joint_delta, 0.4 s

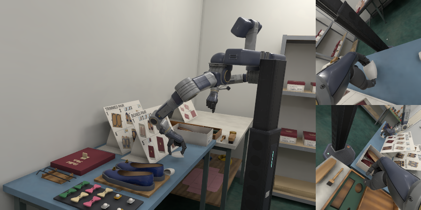R joints 62 87 -102 89 119 -78 -94, 406 -255 203, 4 -10 -99, -40 91 -10, 4, tips 15 33 125, 16 60 126, 6 43 74, -10 40 66, -22 39 60. L joints 92 75 -129 86 110 -76 -147, 218 360 47, 6 -13 -99, 67 74 -6, 44, tips 15 -15 125, 24 -75 126, 6 -73 125, -10 -40 62, -21 -40 56. Torso joints 698. Base. Camera -727 1454 553, 70 -69 -16, -69 -72 6

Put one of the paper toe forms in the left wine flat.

R498500500498500500500501t500500500i500500500m500500499l500500500 L511549473708468535638485t501496500i500504500m500503500r500499499l500500499 B500500500
